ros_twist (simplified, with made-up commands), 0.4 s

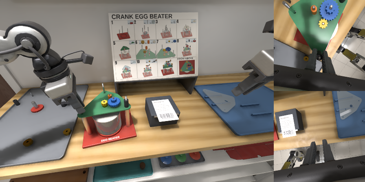R 377 -297 227, 33 6 -94, 18 -98 0, 18. L 394 172 155, 6 -16 -99, -92 -38 1, 15. Base. Camera 127 -1 419, 80 -2 -60, -2 -100 0

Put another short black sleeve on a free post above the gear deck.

right_twist: {linear: {x: 0.000, y: 0.000, z: 0.000}, angular: {x: 0.00, y: 0.00, z: 0.00}}
right_gripper: {position: 0.018}
left_twist: {linear: {x: 0.000, y: 0.001, z: -0.010}, angular: {x: 0.00, y: 0.00, z: 0.00}}
left_gripper: {position: 0.000}
cmd_vel: {linear: {x: 0.000, y: 0.000}, angular: {z: 0.000}}
